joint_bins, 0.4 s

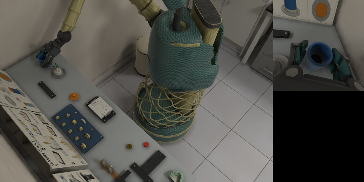R joints 137 24 26 109 39 22 110, 885 -136 45, 76 21 -61, 26 -97 -1, 73. Torso joints 432. Base. Camera 606 1098 1361, -16 -54 -82, -97 25 3

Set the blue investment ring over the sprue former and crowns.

128 128 128 128 128 128 128 107 128 128 128 128
